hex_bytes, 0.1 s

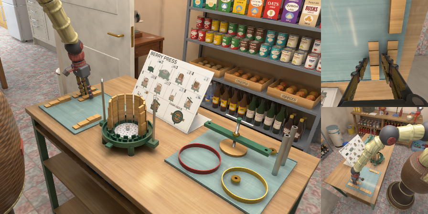R -370 645 1286, 12 98 13, -73 -1 68, 44. Base. Camera 678, 2 48 88, 100 -4 0

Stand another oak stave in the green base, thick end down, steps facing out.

8038047FE800800800DCC800800800
